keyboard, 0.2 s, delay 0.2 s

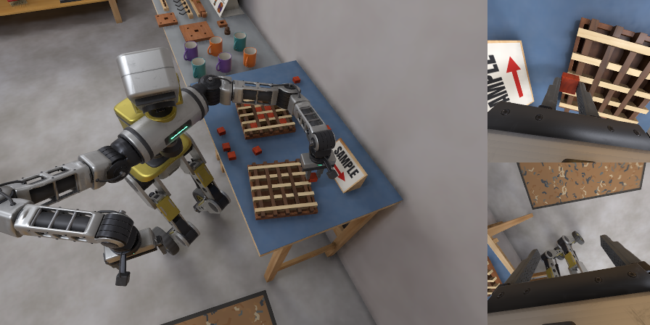R -255 792 216, 0 100 0, -94 0 -35, 110. L 287 881 547, 8 100 1, -99 9 -14, 30. Base. Camera 983, 3 83 56, 100 -3 0

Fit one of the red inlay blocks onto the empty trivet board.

L> a10 f10 s21 x30
